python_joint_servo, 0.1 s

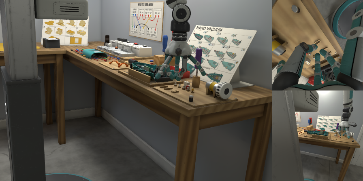R joints 38 50 103 0 27 -127, 468 -313 926, 0 0 -100, 1 100 0, 16, tips 0 -14 147, 116 -38 126, 8 12 146, -12 16 146, -111 -36 129. Torso joints 856. Base. Camera -221 -1229 1179, 46 84 -27, 88 -47 4
arm.servo_j([0.657, 0.870, 1.800, 0.007, 0.475, -2.225])
arm.gripper.move(0.016)
arm.move_thumb(0.000, -0.014, 0.147)
arm.move_index(0.116, -0.038, 0.126)
arm.move_middle(0.008, 0.012, 0.146)
arm.move_ring(-0.012, 0.016, 0.146)
arm.move_little(-0.111, -0.036, 0.129)
torso.move(0.856)
base.move(0.000, 0.000, 0.000)

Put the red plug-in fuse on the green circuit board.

arm.servo_j([0.650, 0.845, 1.804, 0.043, 0.477, -2.224])
arm.move_middle(0.008, 0.011, 0.146)
arm.move_little(-0.111, -0.036, 0.130)
